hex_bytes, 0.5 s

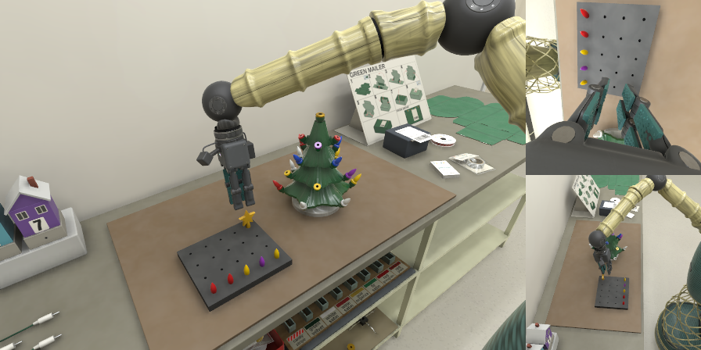R -77 454 606, 10 98 -18, -39 20 90, 25. Base. Camera 1466, -3 54 84, 100 5 0

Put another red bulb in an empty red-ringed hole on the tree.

C1D4639C46858087FBC77800800800
